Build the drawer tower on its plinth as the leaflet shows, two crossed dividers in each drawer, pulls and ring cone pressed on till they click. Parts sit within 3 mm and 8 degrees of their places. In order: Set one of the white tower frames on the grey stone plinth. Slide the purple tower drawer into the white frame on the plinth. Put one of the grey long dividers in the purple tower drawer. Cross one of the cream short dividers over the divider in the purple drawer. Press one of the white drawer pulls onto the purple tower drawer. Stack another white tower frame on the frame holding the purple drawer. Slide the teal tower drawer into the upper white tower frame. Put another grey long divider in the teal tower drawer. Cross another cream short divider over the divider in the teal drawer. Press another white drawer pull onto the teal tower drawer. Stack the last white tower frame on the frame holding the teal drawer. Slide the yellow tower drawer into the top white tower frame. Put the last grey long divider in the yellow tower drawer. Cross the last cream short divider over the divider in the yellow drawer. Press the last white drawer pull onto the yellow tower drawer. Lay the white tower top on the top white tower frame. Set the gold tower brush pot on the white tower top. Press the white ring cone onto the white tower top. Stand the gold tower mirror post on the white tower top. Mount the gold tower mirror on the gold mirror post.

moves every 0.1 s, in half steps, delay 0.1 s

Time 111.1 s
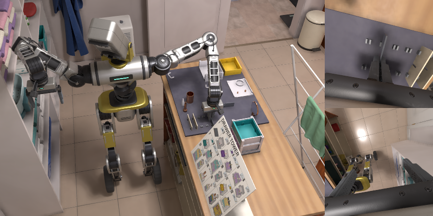C547 R374776515500600500402500480110e341744574 L567881585500600500402500480002e561788646

hold
hold
L500482500
L500460500
L500440500e482494526
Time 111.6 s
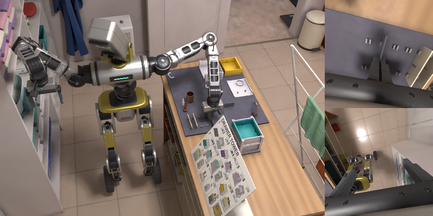C547 R374776515500600500402500480110e341744574 L567879585500600500402500480002e561788647

L500426500e480496528
L500408500e478492528
L502394496e482492522
L514392486500500500500e494500508
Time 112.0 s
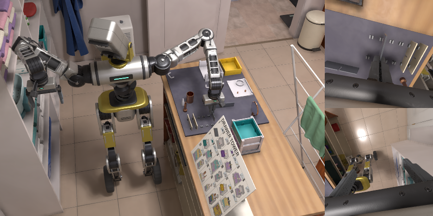C547 R374776515500600500402500480110e341743574 L567864585500600500402500480002e557786653

L532402474e512506486
L554428454498500500500e532514458
L574456436496500500500
L584482426496498500500
